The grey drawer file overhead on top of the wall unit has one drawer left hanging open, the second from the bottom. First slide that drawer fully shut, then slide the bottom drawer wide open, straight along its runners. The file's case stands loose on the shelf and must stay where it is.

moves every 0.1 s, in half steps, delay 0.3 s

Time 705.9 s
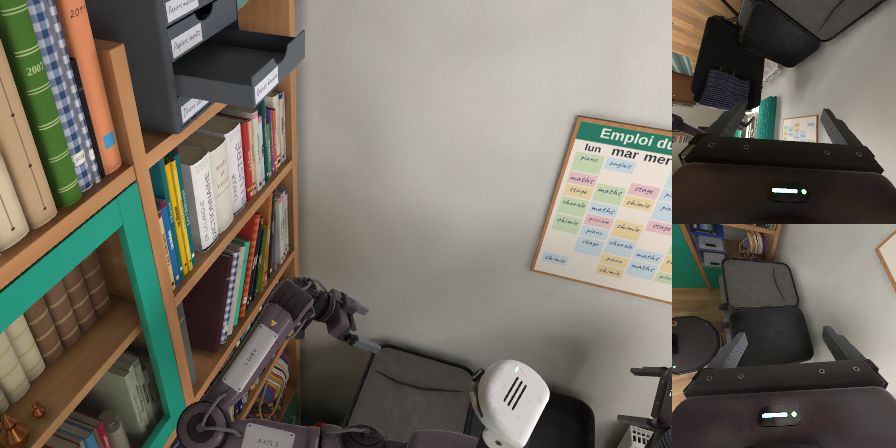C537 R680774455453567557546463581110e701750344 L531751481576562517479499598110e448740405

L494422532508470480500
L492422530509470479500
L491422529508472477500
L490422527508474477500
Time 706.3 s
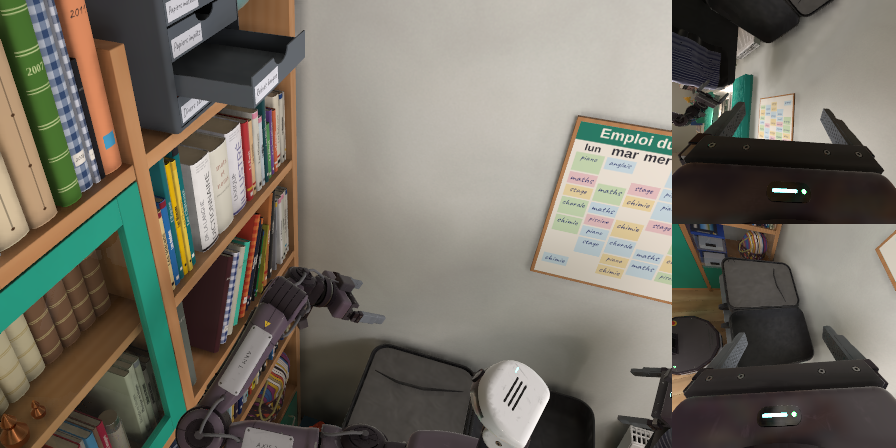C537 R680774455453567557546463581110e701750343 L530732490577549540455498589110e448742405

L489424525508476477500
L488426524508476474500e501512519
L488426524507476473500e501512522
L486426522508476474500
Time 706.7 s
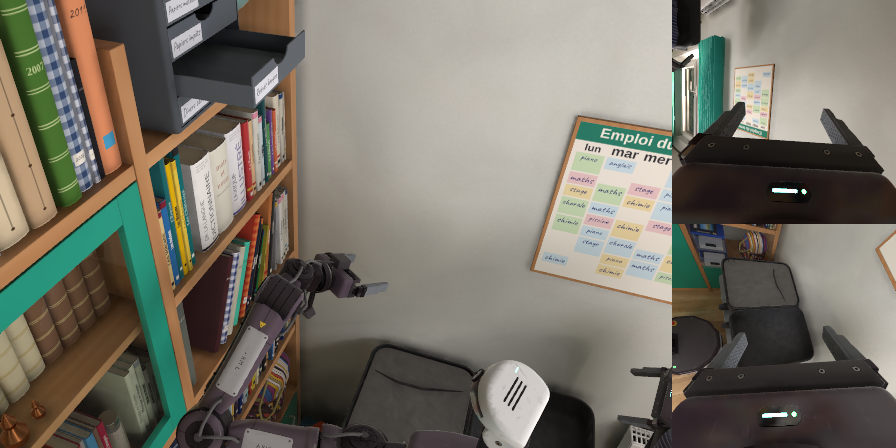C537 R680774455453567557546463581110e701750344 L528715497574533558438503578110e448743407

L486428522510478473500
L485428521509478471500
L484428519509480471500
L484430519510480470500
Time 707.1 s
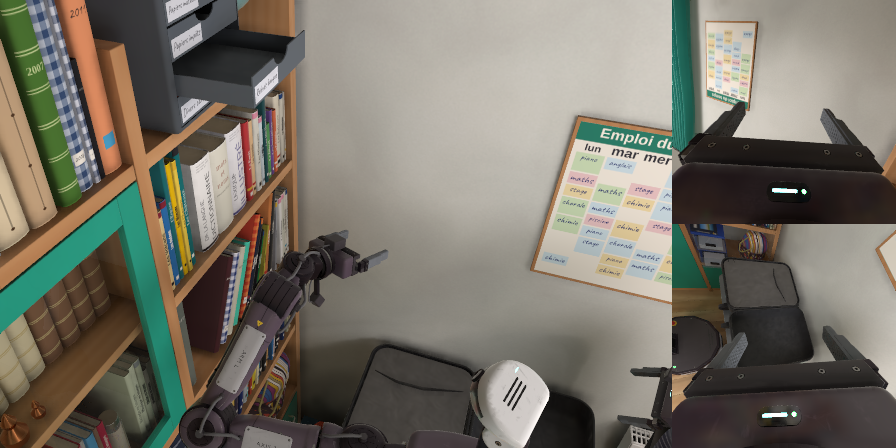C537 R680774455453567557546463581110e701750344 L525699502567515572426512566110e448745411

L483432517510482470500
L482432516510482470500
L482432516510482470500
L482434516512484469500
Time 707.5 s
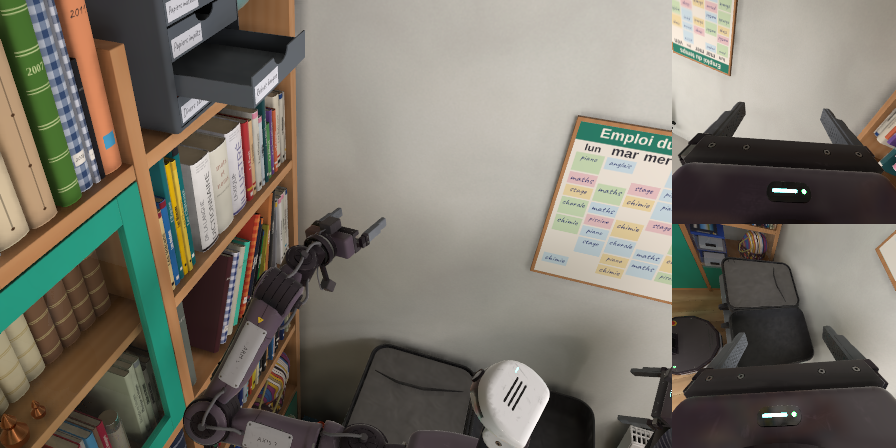C537 R680774455453567557546463581110e701750344 L522684507557495582421526556110e449746417

L481436514512484469500
L480436510510484470500
L480436510512484469500
L480438510512486469500e523498542
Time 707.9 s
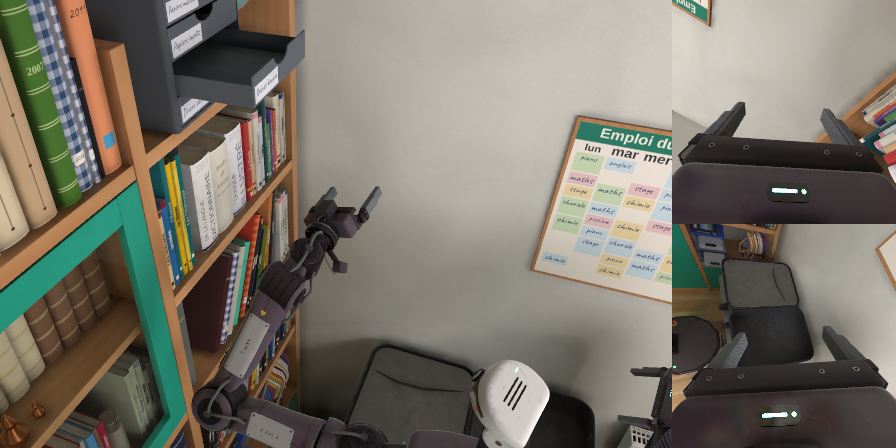C537 R680774455453567557546463581110e701750344 L518669511543477587422540549110e453746426

L479440508511486467500
L477440506511486467500
L477442506509488469500
L476444505508488467500
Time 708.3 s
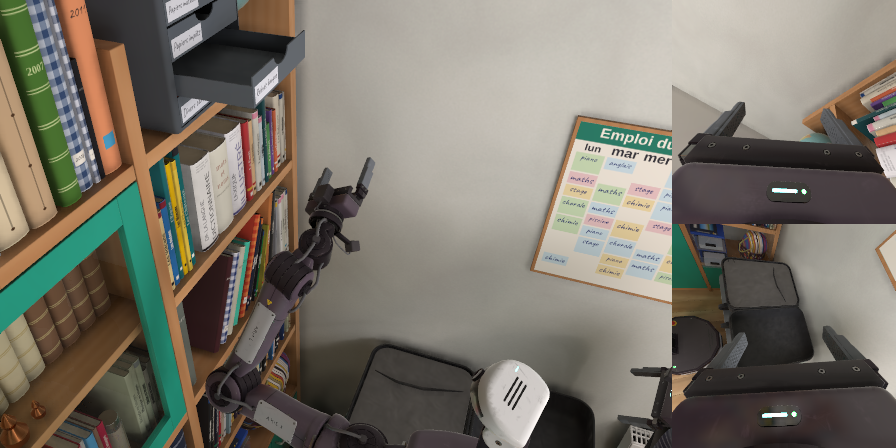C537 R680774455453567557546463581110e701750343 L514657514528463589427552545110e456747434

L477446502508486467500
L477450502508488467500
L477450499507488465500
L475452496507488465500
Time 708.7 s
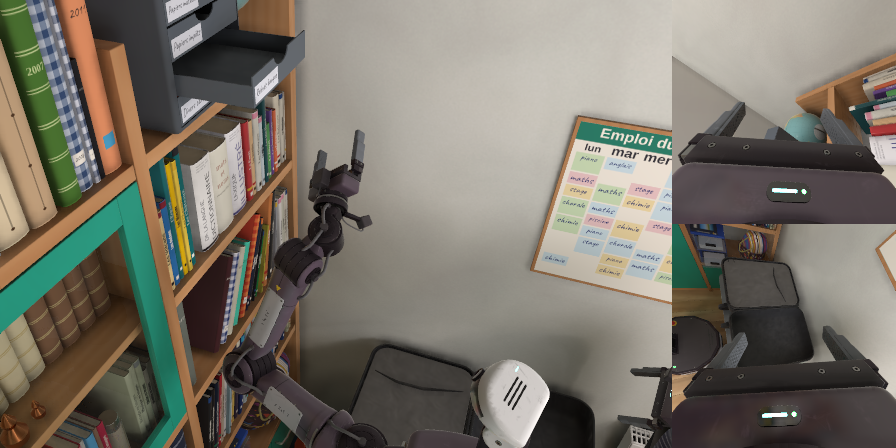C537 R680774455453567557546463581110e701750343 L508644516506452587440568542110e466744446

L475456496504490465500
L475458496503490466500
L478460494500492466500
L478462494500492466500
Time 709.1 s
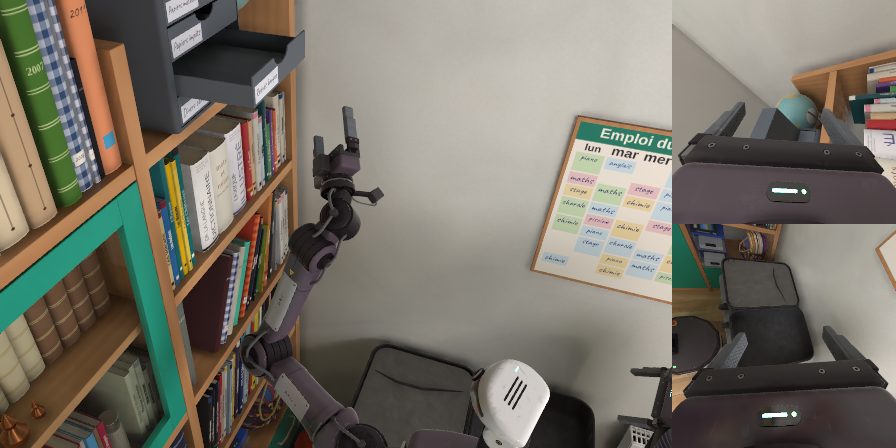C537 R680774455453567557546463581110e701750343 L503633517486450585456580540110e474739454

L479464491499492464500
L477468489497494465500
R498498497 L478470486494496465500
L478472486494496465500
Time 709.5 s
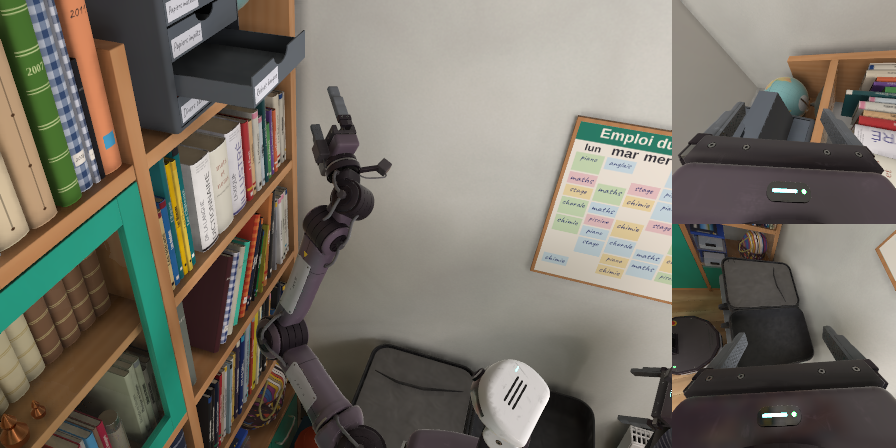C537 R680774455453567557546463581110e701750343 L499626516470455584474589538110e480733457

L479476485493496466500
L481480484493498466500
L483484483491500467500
L485486483492500471500
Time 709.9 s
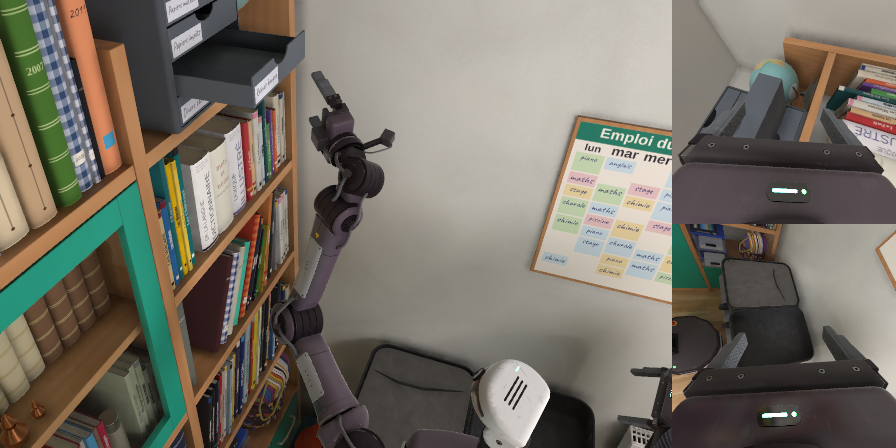C537 R680774455453567557546463581110e701750343 L494619514456472585500595532110e490719457

L491490484494500477500
L493494487494500482500
L496496491
L496498495498500497500
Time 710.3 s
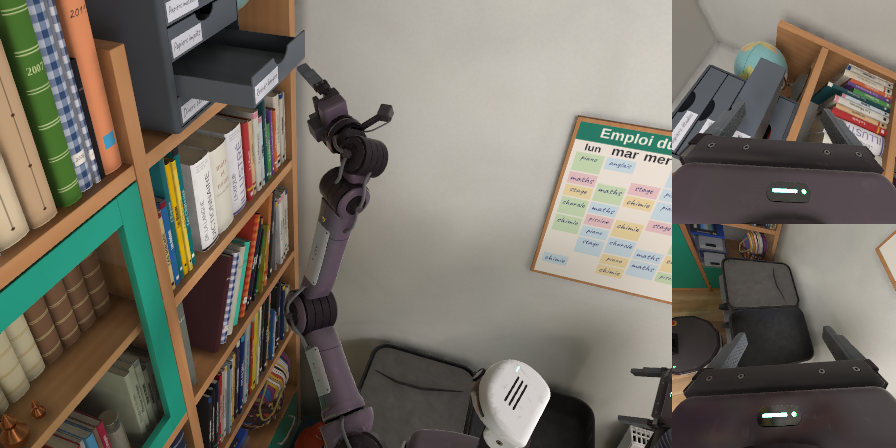C537 R680774455453567557546463581110e701750343 L492616511451487586521594526110e496710455

L496500498
hold
hold
hold
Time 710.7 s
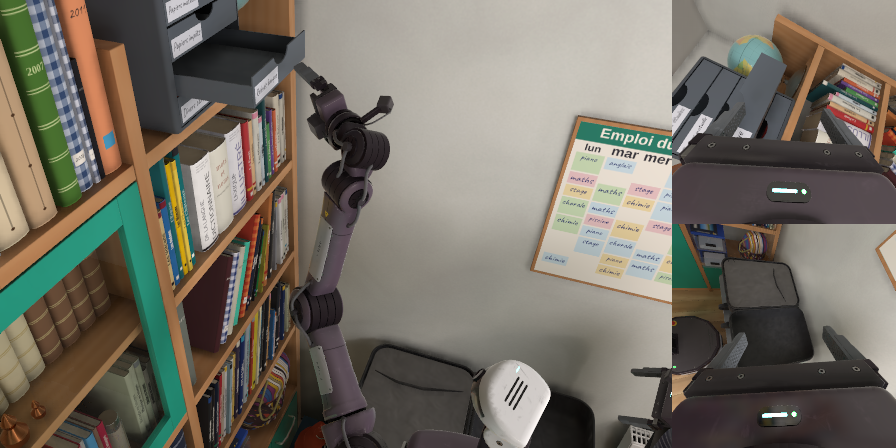C537 R680774455453567557546463581110e701750343 L492616510451492587526594524110e498708454

hold
L495498494
hold
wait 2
L488502504
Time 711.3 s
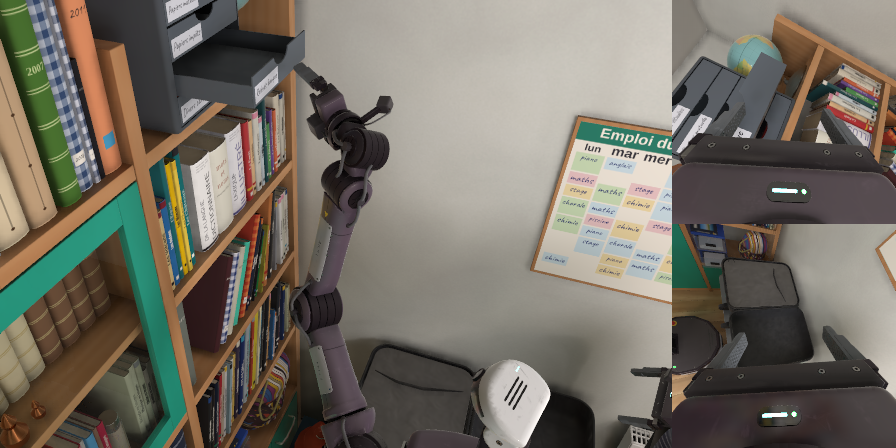C537 R680774455453567557546463581110e701750343 L491616510451491587526594524110e498708454

L478506511502502499500
L473506510
L473506507
L478506504
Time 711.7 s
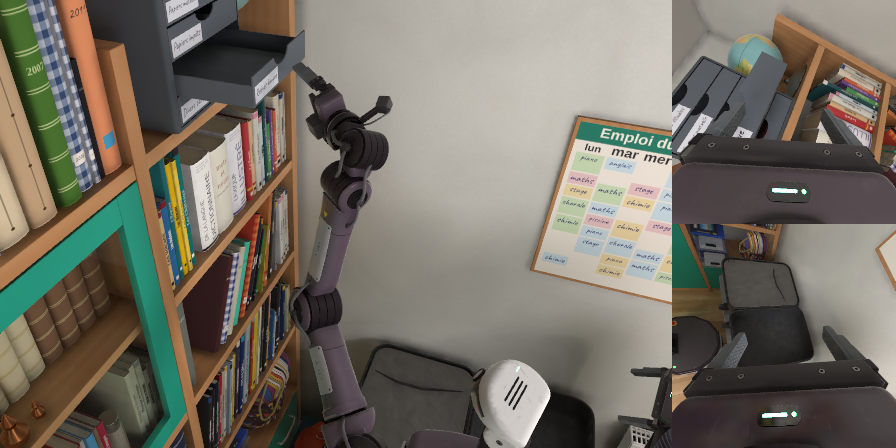C537 R680774454453567557546463581110e701750343 L490616511451491587526594524110e497709454

L484506499
L486508498
L481510501
L475508503
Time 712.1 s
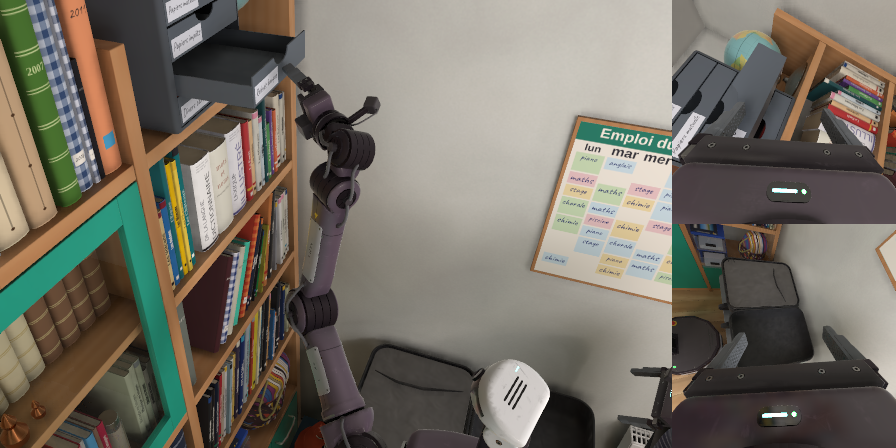C537 R680774455453567557546463581110e701750343 L486618513452491587526594524110e495711455

L468506506
L461506508
L459504508
L452504512
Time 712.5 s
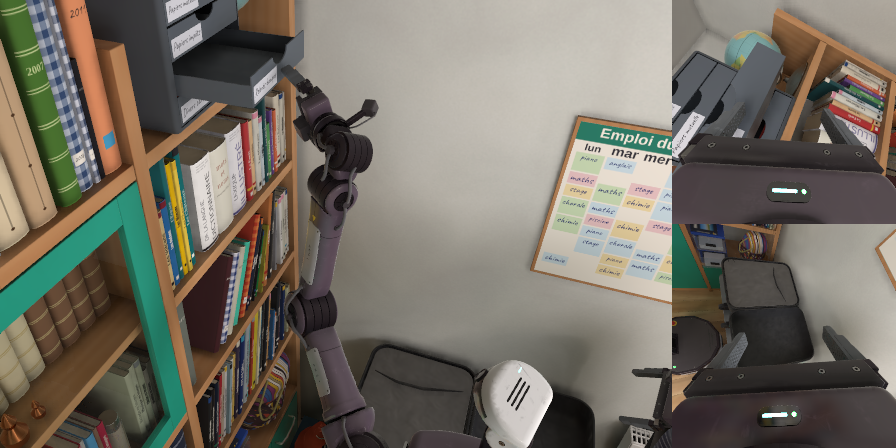C537 R681774454453567557546463581110e701750343 L484618513452490587525594525110e494712455

L445506513
L442506515
L439506515
L441506513
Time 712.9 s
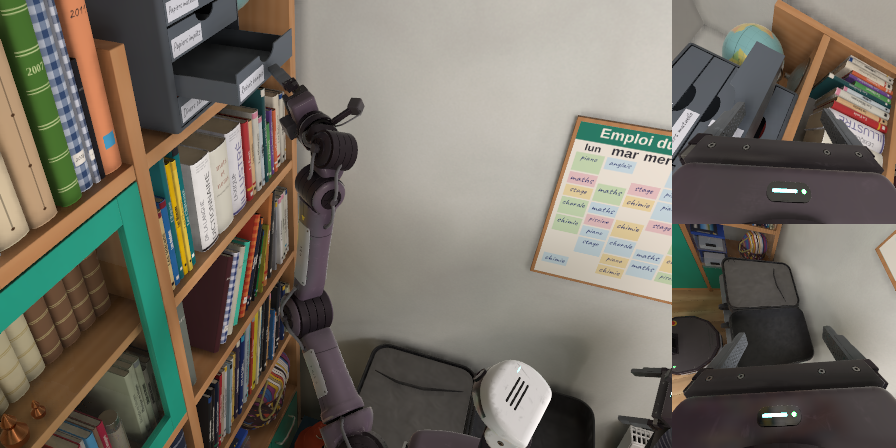C537 R680774454453567557546463581110e701750343 L477619515452490587525594525110e492713454

L440506516
L440506516
L442506515
L445508513
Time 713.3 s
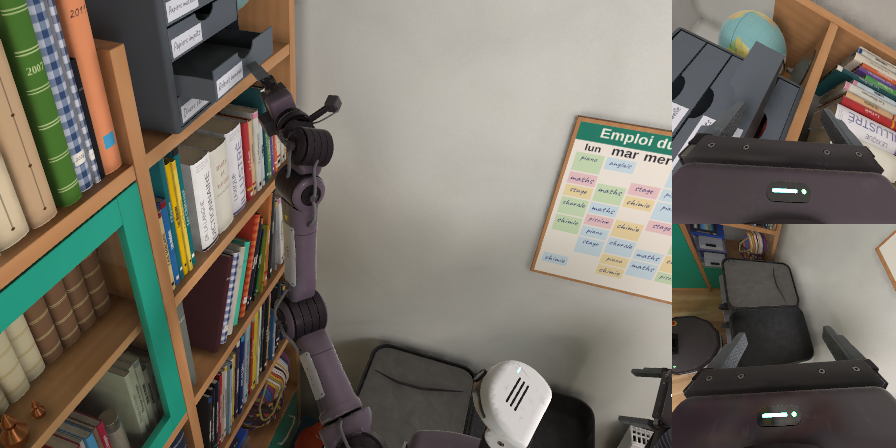C537 R681774454453567557546463581110e701750343 L466619518452490587525594525110e489712453

L449508512
L455506510
L463506507
L472506506
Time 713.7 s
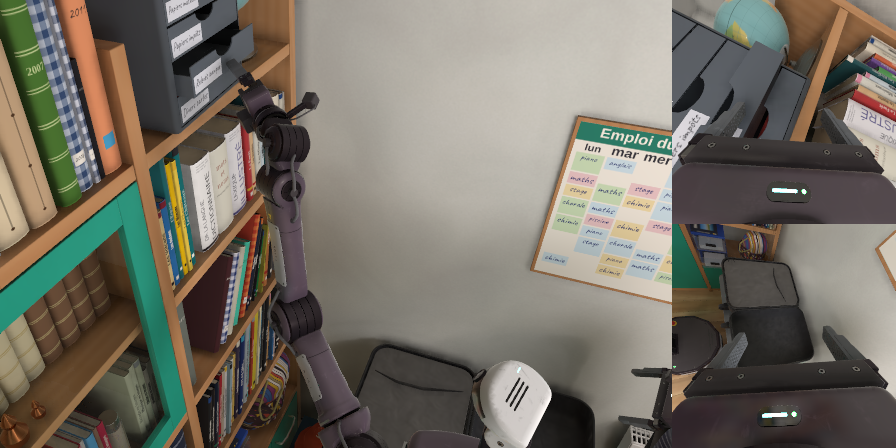C537 R681774454453567557546463581110e701750343 L456619521452490587525594525110e487712451

L476506505
L478504504
L481504504
L484504502
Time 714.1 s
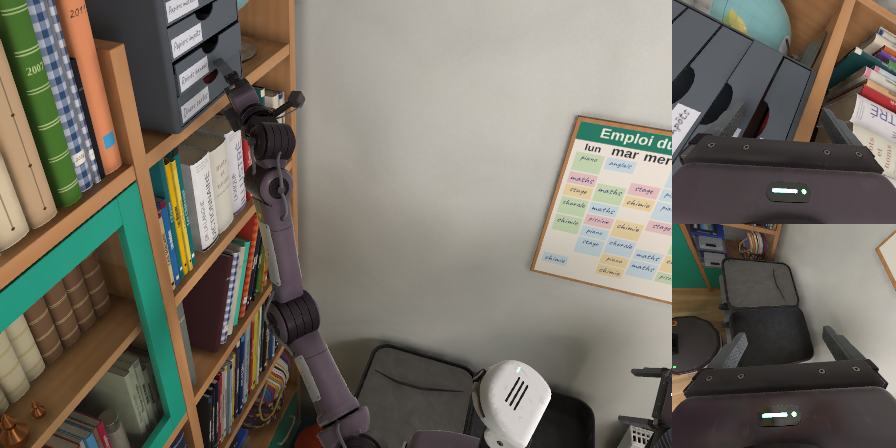C537 R680774454453567557546463581110e701750343 L451620523452490587525594525110e486711450

hold
L495504496
L505504494
L517506490497502492500
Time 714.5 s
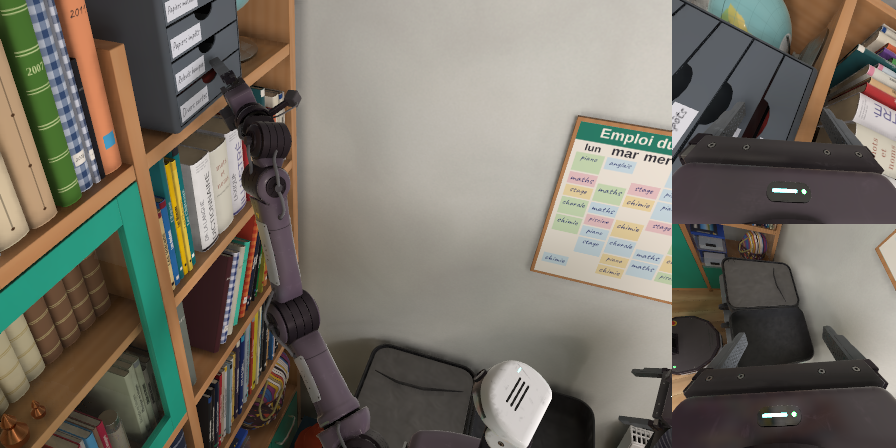C537 R681774454453567557546463581110e701750343 L449620524452490587525594525110e486710449

L527508486493504487500
L521514475491504484500
L511518465490504483500
L502518469491502484500
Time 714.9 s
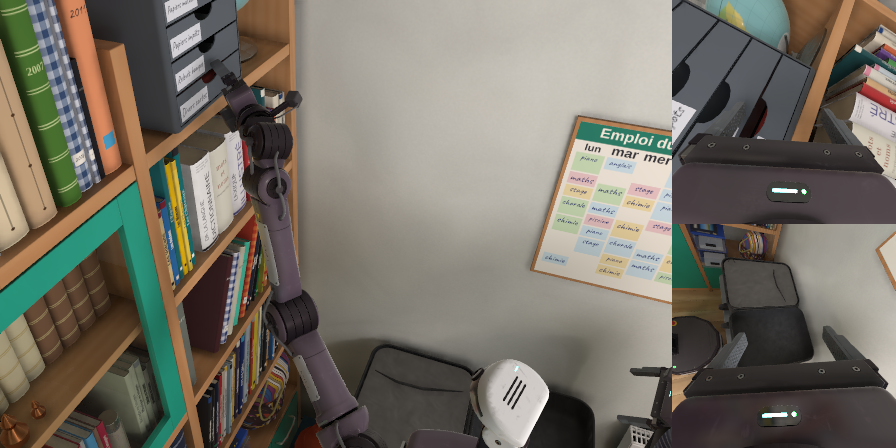C537 R680774455453567557545463581110e701750343 L451621523452494587529593523110e487710450

L495514479493502487500
L495510489
hold
hold
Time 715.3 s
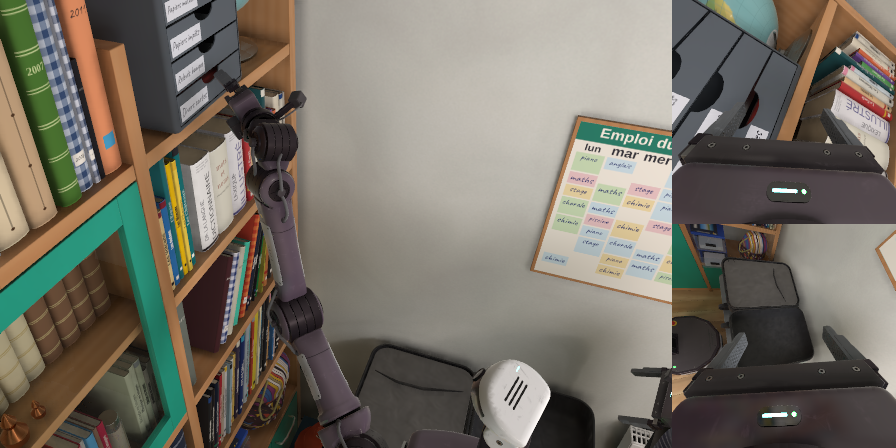C537 R680774454453567557546463581110e701750343 L454625517454505589540590516110e489709450

hold
hold
hold
L496500495
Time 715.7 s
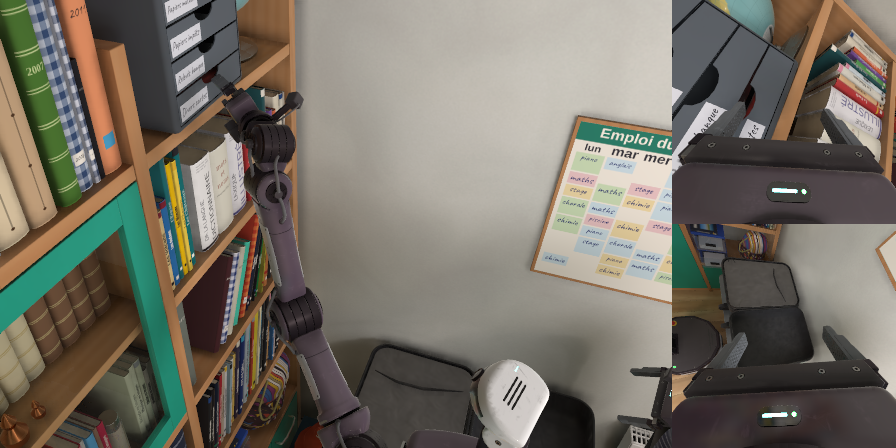C537 R680774455453567557546463581110e701750343 L453626517454507589542590515110e489709450

hold
L494502505
L490504517499498498500
L486504525
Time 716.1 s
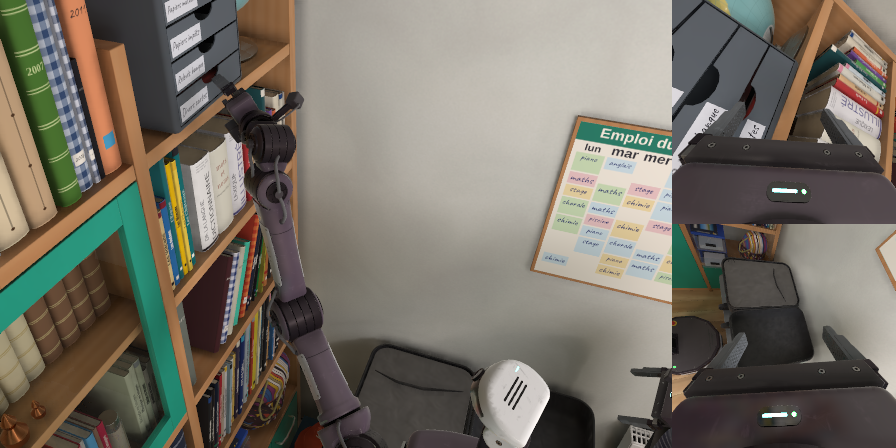C537 R680774455453567557546463581110e701750343 L453626517454506589542590515110e488710450

L484502529
L481500529
L482500530
L486502528
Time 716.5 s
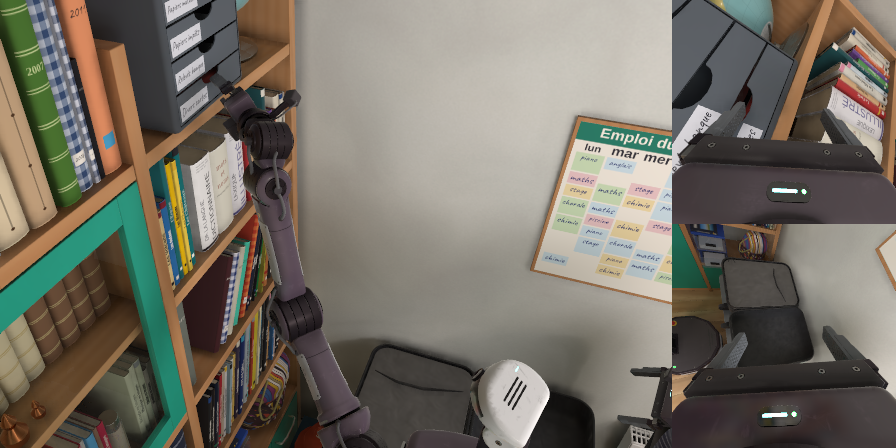C537 R680774455453567557546463581110e701750343 L451627521454508588542589515110e489708449

L487504527
L490504520
L494502509
L498504501
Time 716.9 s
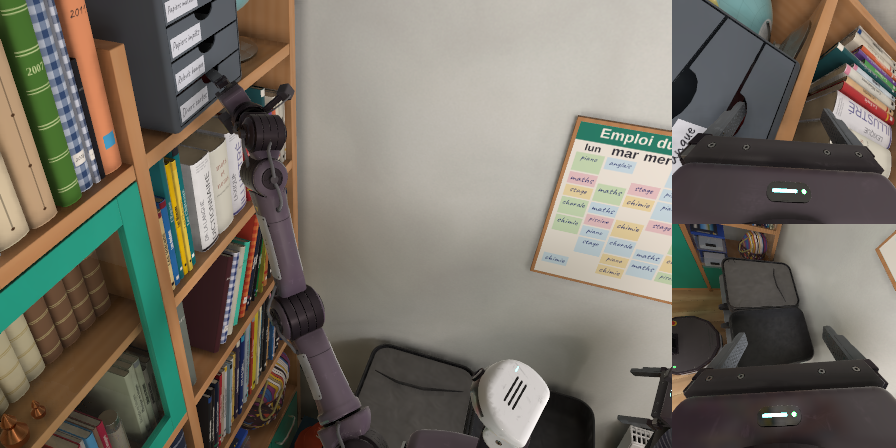C537 R680774455453567557546463581110e701750343 L448627529454507588542590515110e490705447

L503506498
L505506496
L508508494
L511508495
